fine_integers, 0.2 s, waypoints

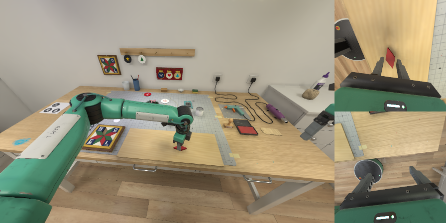R 408 -526 262, 0 0 -100, 0 -100 0, 110. L 516 -59 44, 0 0 -100, 91 -41 0, 37. Base. Camera 141 0 563, 79 3 -61, 3 -100 0
40820,-52558,26219,31387,9,-65,11000,51552,-5862,4399,26415,16998,-32,3656,0,0,0

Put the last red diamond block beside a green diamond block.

40825,-52539,26226,31383,9,-65,11000,51541,-5852,3365,26421,17001,-34,3656,-13,10,1
